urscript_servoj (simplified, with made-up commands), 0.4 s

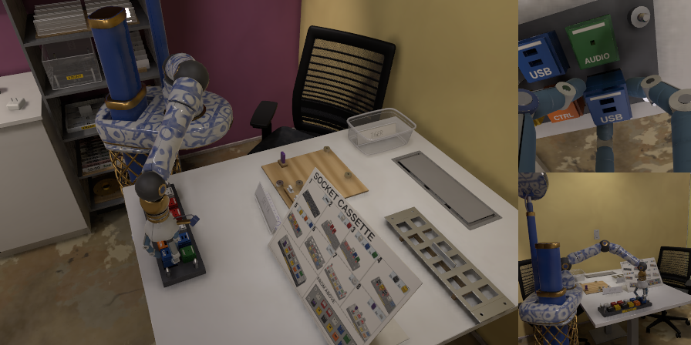R joints 57 65 -38 72 43 57 0, 181 -566 66, 2 -1 -100, -21 -98 1, 42, tips 0 -29 146, 26 15 146, -24 14 146. Torso joints 524. Base. Camera 578 -1227 962, -15 75 -64, 98 18 -2
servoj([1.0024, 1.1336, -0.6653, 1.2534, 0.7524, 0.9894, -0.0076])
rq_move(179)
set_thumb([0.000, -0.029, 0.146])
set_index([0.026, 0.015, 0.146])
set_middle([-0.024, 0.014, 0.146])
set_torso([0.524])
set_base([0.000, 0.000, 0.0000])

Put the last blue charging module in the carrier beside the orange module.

servoj([1.0141, 1.1534, -0.6539, 1.2422, 0.7588, 0.9801, -0.0148])
rq_move(205)
set_thumb([0.000, -0.016, 0.142])
set_index([0.012, 0.004, 0.140])
set_middle([-0.013, 0.005, 0.141])
